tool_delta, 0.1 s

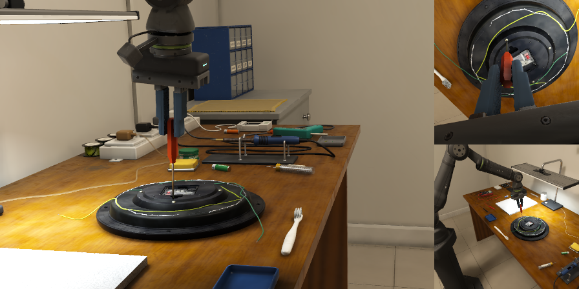R -80 154 967, -6 99 14, -93 -11 36, 15. Camera 326, -1 19 98, 100 5 0

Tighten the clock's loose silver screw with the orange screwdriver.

R500499500500499440491
